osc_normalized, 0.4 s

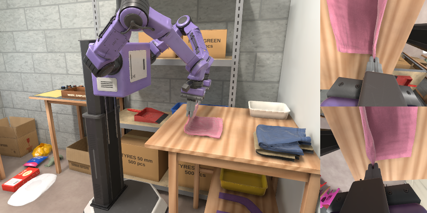R 423 -115 97, -12 0 -99, 99 0 -12, 4. L 419 100 97, -13 0 -99, -99 0 13, 3. Base. Camera 618 -1017 393, -33 90 -28, 94 34 -1

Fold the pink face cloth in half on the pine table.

[0.228, -0.004, -0.045, 0.001, 0.210, -0.001, 0.97, 0.215, 0.006, -0.048, 0.000, 0.206, 0.001, 0.97, 0.000, 0.000, 0.000]
